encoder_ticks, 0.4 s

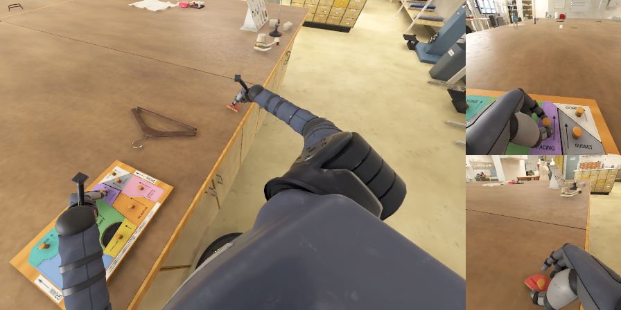R joints 22 55 -17 71 36 -38 80, 632 -570 48, 55 30 -78, 47 -88 0, 23, tips 15 20 124, 15 73 126, 7 43 74, -10 40 66, -22 39 60. L joints 13 12 -20 106 -9 -70 82, 592 154 37, 42 -41 -81, -71 -71 0, 2, tips 16 -35 125, 16 -59 126, 6 -45 63, -10 -43 56, -22 -42 51. Torso joints 674. Base. Camera 102 -50 594, 41 -39 -82, -69 -72 0
2294,2672,1850,2854,2462,1616,2956,23,15,20,124,15,73,126,7,43,74,-10,40,66,-22,39,60,2191,2184,1817,3253,1948,1257,2977,2,16,-35,125,16,-59,126,6,-45,63,-10,-43,56,-22,-42,51,674,0,0,2048

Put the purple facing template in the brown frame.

2295,2672,1849,2853,2462,1616,2955,23,16,20,124,15,72,126,7,43,74,-10,40,65,-21,39,60,2191,2179,1814,3238,1940,1270,2980,0,14,-40,123,17,-53,124,6,-44,66,-10,-42,58,-21,-41,53,674,0,0,2048
